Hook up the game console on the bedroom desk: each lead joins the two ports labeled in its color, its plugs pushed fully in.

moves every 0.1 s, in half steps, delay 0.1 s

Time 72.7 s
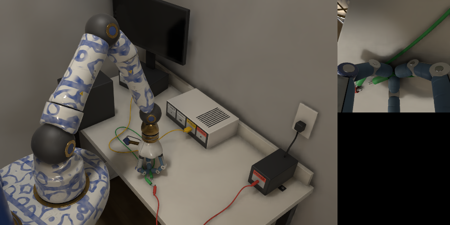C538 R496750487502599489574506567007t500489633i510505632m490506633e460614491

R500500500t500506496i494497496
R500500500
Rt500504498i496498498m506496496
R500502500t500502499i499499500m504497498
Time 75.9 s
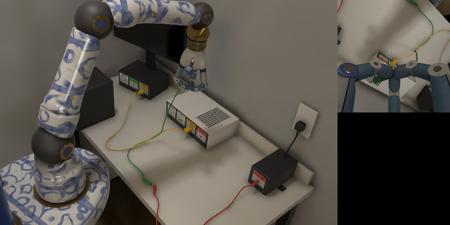C538 R528666504496600496424500565003t500490633i508504631m492506633e460595464

R535448513504460504500
R525468509503470503500m503497498
R517484506503480503500
R508494503501488501500i500500499
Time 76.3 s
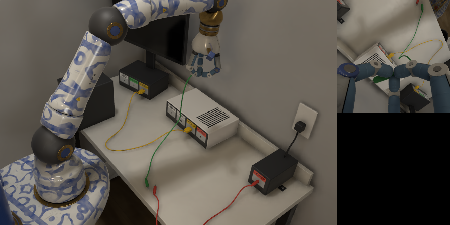C538 R535656506494600496410496543004t500490633i508504632m492506634e468599466

Ri500501500
hold
hold
hold
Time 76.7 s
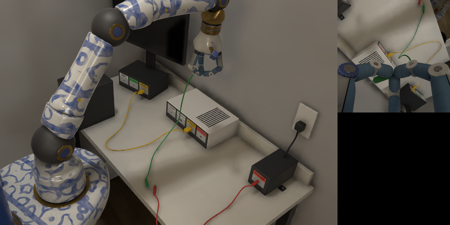C538 R535656506494600497408496540004t500490633i508505632m492506634e469600467

hold
R500500500
hold
B500501505
B502503516
B504505531
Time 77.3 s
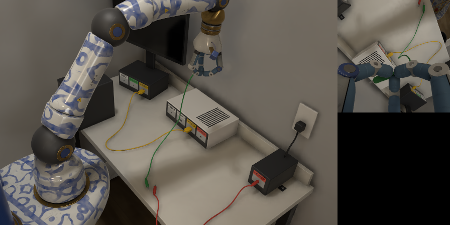C538 R535656507494600497408496539004t500490633i508505632m492506634e469600467

B506508545
B508510556
B509512565
B509513571
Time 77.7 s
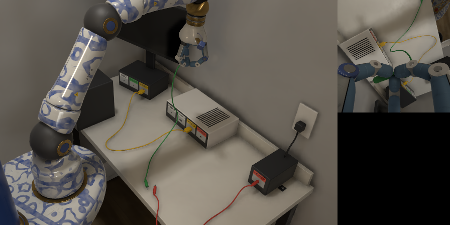C538 R522656524495600496404496528004t500490633i508505632m492506634e462600476

B509513574
B509513573
B509513569
B508512562
